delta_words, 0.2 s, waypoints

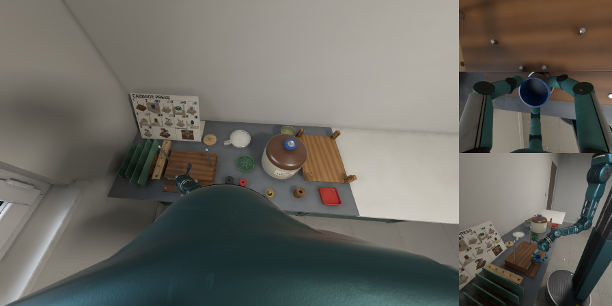R -244 840 273, -20 94 26, 75 32 -57, 49, tips 0 -33 152, 28 16 153, -29 17 153. Base. Camera 891, 0 87 50, 100 0 0

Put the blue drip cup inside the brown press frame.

R right 1 down 1 tipaway 0 close 15t500505499i494496498m507495498
